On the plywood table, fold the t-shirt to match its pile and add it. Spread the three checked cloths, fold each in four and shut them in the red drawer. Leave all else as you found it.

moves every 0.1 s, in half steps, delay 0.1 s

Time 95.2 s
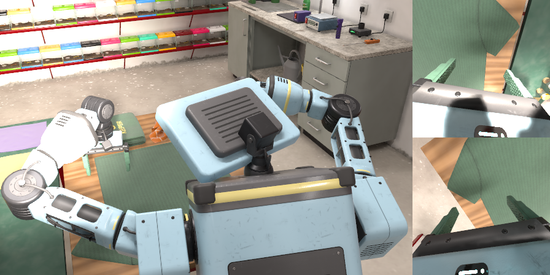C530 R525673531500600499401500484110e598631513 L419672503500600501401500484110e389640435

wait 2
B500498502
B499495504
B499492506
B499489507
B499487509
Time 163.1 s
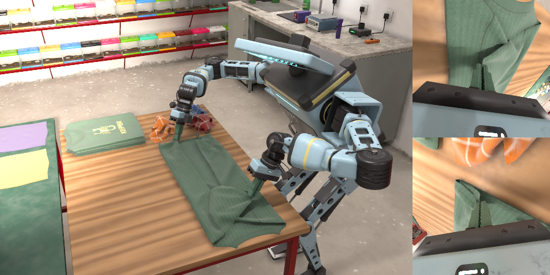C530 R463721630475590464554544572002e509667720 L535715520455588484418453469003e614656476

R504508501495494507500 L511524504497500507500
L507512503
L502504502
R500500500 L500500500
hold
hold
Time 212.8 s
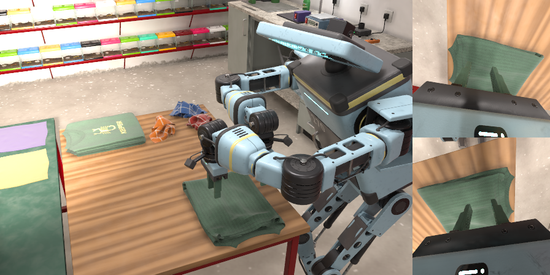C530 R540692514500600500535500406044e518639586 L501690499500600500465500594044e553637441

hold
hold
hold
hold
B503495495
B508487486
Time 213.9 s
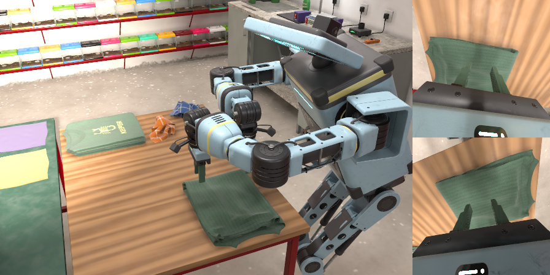C530 R528692533500600500527500404044e512639608 L488690521500600500474500597044e534637460

B511481478
L502500498 B506489487
hold
hold
hold
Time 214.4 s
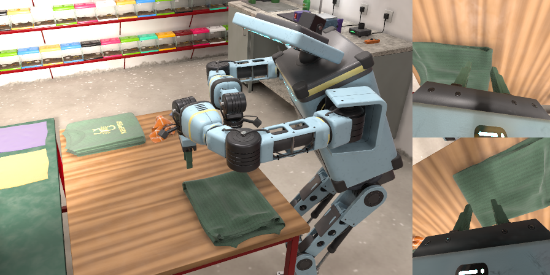C530 R520692547500600500520500402044e510639623 L480690539500600500480500598044e522637474

hold
hold
hold
hold
R504514513498496500500 L499514506498496500500
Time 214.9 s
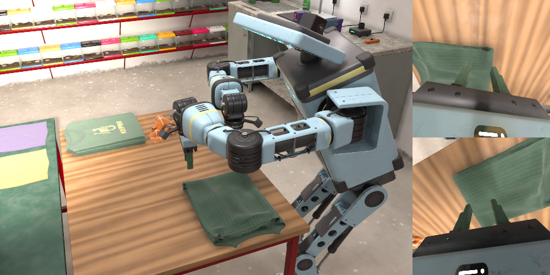C530 R521692547500600500520500402044e510639623 L480690538500600500480500598044e522637474

R509528531496494499500 L496528515496492499500
R514542546496490499500 L496540525493490497500
R515548552494488499500 L496546527494490499500
R517550554493488497500 L496550527494488499500
R517548552493488497500 L496548525494488499500
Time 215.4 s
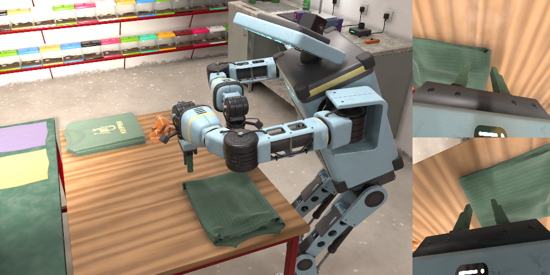C530 R524701557501600496528496404044e511647637 L479700543502600496473504596044e520642482

R514544546494490499500 L496542523494490499500
R512534536496492499500 L497534519496492499500
R508518521 L500518510498494500500
hold
L500500498
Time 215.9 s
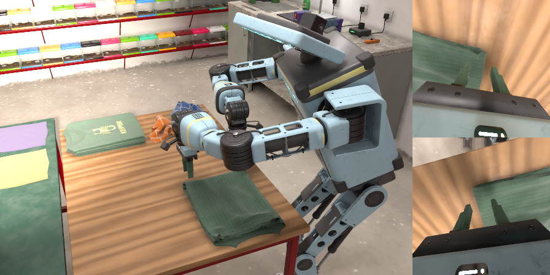C530 R527710566503600492534491407044e514651647 L478708548503600492465509593044e519646489

hold
R500502500 L500502500
R498512500 L504512499
R498524500 L506526499
R496536501e502512500 L508538499
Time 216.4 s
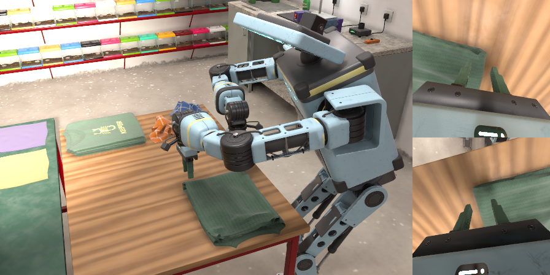C530 R527711566503600492534491406044e514653647 L479710548503600492465509593044e519647488

R496542499 L508542501e502514502
R496544499 L506542501
R498542500 L502540500
R500538500 L502538500
R500530500 L500528500
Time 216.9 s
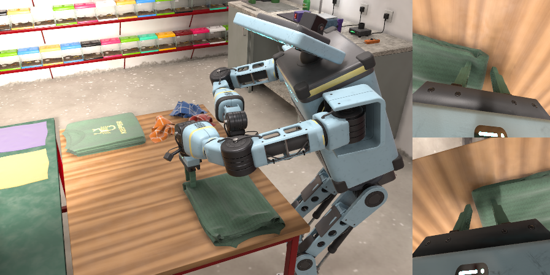C530 R526723566503600492534492406044e516658646 L480721548503600492465509593044e520652489

R500518500 L500516500
hold
hold
hold
R502508498502500500494 L502506498500500500494
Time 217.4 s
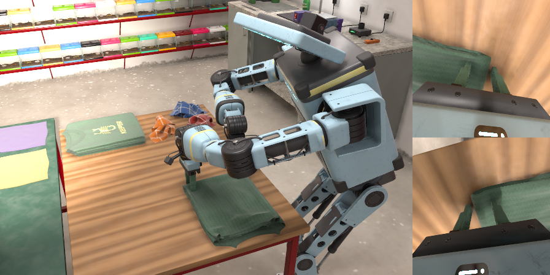C530 R526725566503600491534491407044e516659647 L480723548503600492465509593044e520653490

R501508496502500502488 L501506496502500500488
R501506496 L501506494
R500508498504500501490 L501506496502500502490
R501508496504500499490 L501506494502500502490
R502508498504500499493 L501506494502500500493
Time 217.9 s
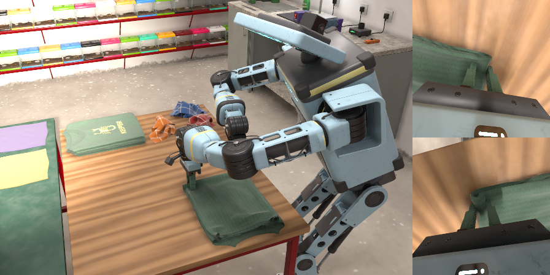C530 R527724564502600492535492407023e515659645 L481723547502600493465508593023e520653488

R502508498 L503506493
R501508496502500502492 L503506491502500500492
R503508495 L503506491
R503508493504500499494 L502508489502500500494
R503508493504500499494 L502508489502500500494
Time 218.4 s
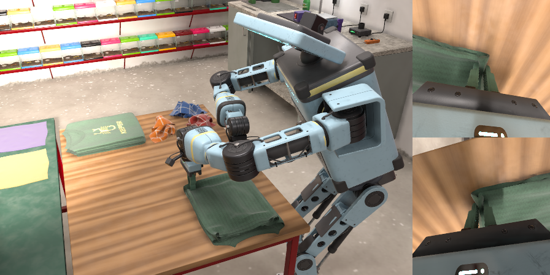C530 R527724564502600494535494406008e515659643 L481723546502600494465506594008e521653485

R503508493 L502508489
R503508493 L503506491
R503506495502500500500 L503506491500500500500
R503506495
hold
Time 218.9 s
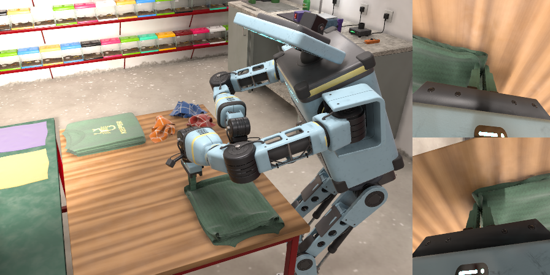C530 R527724562501600495535495406008e515659640 L482723544502600495465505594008e521653483

R502508500
L499508496
R502506500 L499506496
R502498498 L499498496500500500500
R504486497502500500500 L499486496
R504468497504500501500 L499470496502500502500
R503454495504500501500 L500456498504500501500
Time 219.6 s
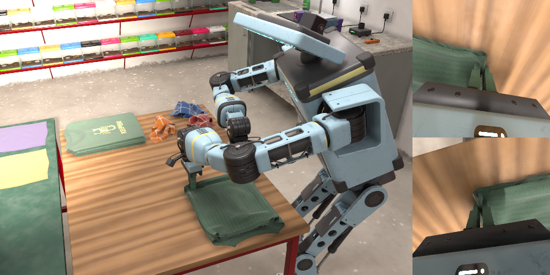C530 R528722562501600496535496406007e514657639 L482720544502600495465505594007e521652482

R502446498504500501500e489464486 L500446500504500501500
R500442500506500501500e488458488 L500442500506500501500
R500440500509500503500 L498440502507498503500
R500442502509498503500 L498442502509498503500e501470482
R497440505511498504500 L495440505511498504500e501472484
